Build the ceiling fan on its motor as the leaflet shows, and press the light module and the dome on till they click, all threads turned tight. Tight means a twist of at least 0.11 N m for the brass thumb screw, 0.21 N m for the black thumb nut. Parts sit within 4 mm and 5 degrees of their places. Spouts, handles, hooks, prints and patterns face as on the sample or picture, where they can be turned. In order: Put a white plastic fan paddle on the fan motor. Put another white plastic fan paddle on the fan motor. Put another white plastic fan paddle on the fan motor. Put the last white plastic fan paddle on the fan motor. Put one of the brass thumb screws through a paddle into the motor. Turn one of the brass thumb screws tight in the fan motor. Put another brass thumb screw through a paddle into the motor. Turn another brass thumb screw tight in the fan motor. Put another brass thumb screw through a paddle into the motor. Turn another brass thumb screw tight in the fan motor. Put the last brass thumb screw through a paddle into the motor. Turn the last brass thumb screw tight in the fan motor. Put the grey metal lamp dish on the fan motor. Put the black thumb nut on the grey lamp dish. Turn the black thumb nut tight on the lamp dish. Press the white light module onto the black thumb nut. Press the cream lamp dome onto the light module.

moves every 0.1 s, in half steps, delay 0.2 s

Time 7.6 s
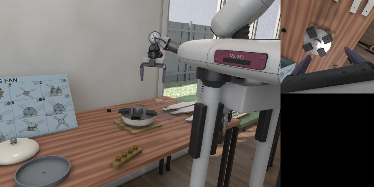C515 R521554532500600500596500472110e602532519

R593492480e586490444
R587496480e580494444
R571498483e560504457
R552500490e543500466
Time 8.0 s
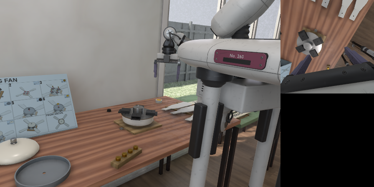C515 R540549528500600500596501472110e619531510

R526502495e523494477
R508500498
hold
hold
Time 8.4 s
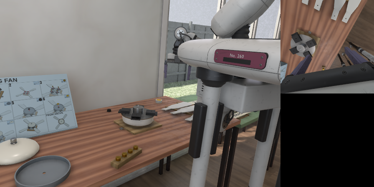C515 R551549525500600500596500472110e629531503

R525500513500506500480
R551500526500512500500e531496467
R578500539500518500500e546490446
R592498544500520500500e546500448
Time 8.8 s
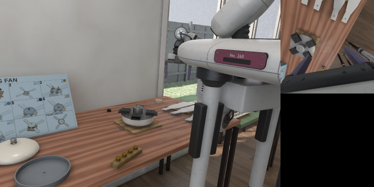C515 R553549526500600500596500471110e630531502

R598500548500522500500e540516462
R600502550500524500500e535518468
R600500550500524500500e529508467
R600498548500522498500e522500465
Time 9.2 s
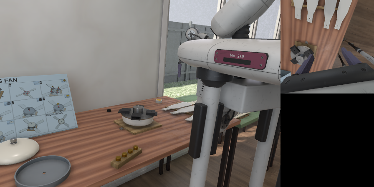C515 R574549537500600500589500455090e641533491

R598500548500522498500e517496469
R574500537502518500500e511496479
R535500518
hold
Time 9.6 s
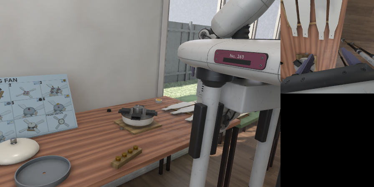C515 R593549545500600499582500442090e644533485

R498500500500500498500
R500500500
R502504502
R514522507500504500500
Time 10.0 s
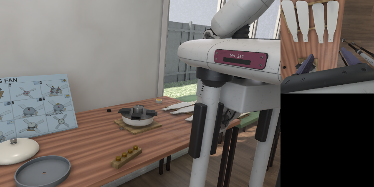C515 R597549548500600500579500439090e645533484

R529542515500506500500e515510483
R543564520500510500500e519506471
R553576526500512500500e521518475
R559584527500514500500e523536485
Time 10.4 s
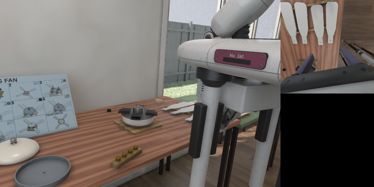C515 R600554549500600500578500437090e646534483

R559586529500514500500
R557586527502514500500
R555586528502512500500e516526489
R555586528500512500500e509512488
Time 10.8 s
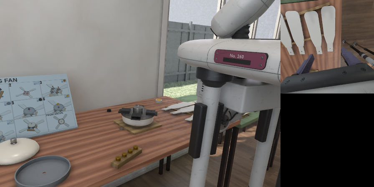C515 R612571555500600499571499430090e651540479

R553588526500512500500e510522494
R547590522500512500500
R541588518500510498500
R527574513502506498500
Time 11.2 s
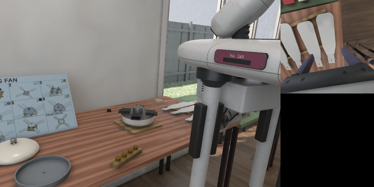C515 R624590561500600500565500424090e654546477

R512554507
R504528502
hold
R500500500
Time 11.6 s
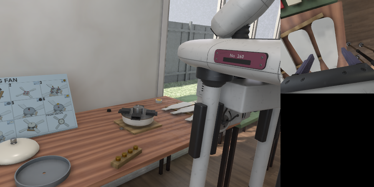C515 R630606564501600500561500421090e656554478

hold
R500504500
R500520498500502500500
R502540496
R502546498
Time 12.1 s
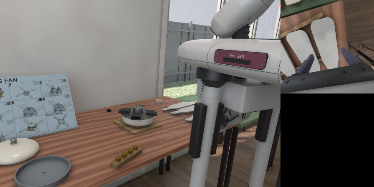C515 R630607564501600500561500421090e656555478

R500544498
R500538500
R500534500
R500520500
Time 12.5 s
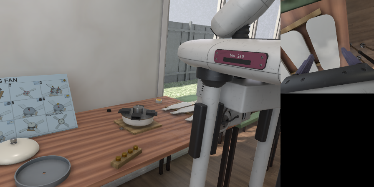C515 R631616563501600500560500420090e657559477

hold
hold
R500500500500500500460
R500500500500500500460
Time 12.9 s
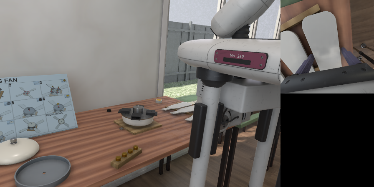C515 R631620563501600500560500420090e657561477

R500500500500500500460
R500500500500500500460
R500500500500500500490
R500500500500500500490
R500500500500500500490
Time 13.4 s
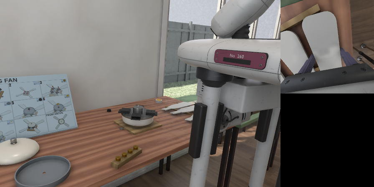C515 R631621563501600500560500420078e657561477

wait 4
R500470500
R498440500
R494410496500502500500
R488398493500506500500
R473394485500512502500
